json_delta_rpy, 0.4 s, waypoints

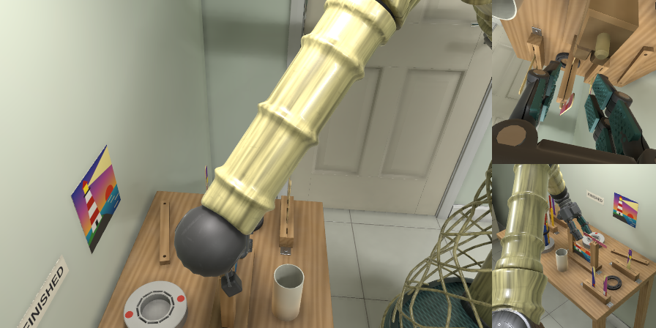R 795 -127 171, -33 -62 -71, 89 -46 0, 44. Base. Camera 952 330 691, -30 -74 -60, -93 38 0

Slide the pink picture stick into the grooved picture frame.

{"arm": {"position": {"x": -3.0, "y": -7.4, "z": 4.0}, "rotation": {"roll": 7.1, "pitch": -3.6, "yaw": -0.2}}}
